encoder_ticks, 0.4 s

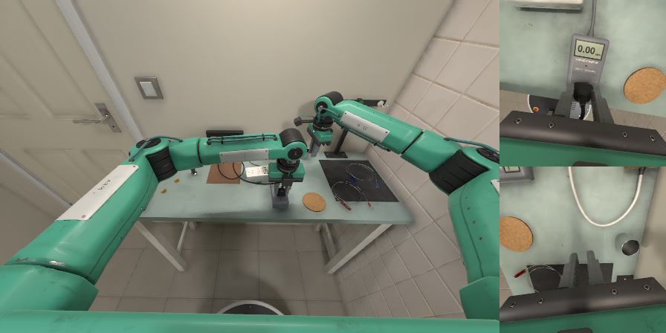R joints 84 38 -81 79 -96 95 -58, 695 -258 117, 0 0 -100, 99 15 0, 14. L joints 82 4 -86 90 81 -93 87, 522 -111 76, 1 0 -100, 2 -100 0, 28. Torso joints 587. Camera 139 -1 562, 72 1 -69, 2 -100 0
3009,2480,1132,2949,958,3129,1387,14,2977,2092,1067,3070,2968,987,3034,28,587

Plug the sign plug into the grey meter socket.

3009,2480,1131,2947,958,3129,1386,14,2967,2091,1059,3066,2958,994,3032,19,586
